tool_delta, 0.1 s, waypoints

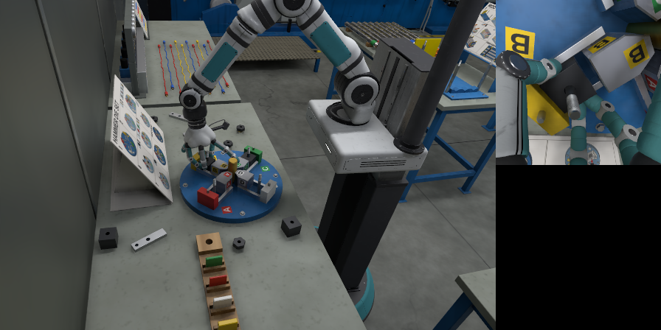R -91 774 969, 16 98 -9, -44 -1 -90, 30, tips 0 -43 146, 111 -36 130, 8 12 146, -7 10 146, -111 -36 130. Base. Camera 835, 5 62 78, 100 -8 0

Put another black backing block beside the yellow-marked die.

R499500500500500500514t500482499i501500499m504506500r496506500l500500500 B500501500
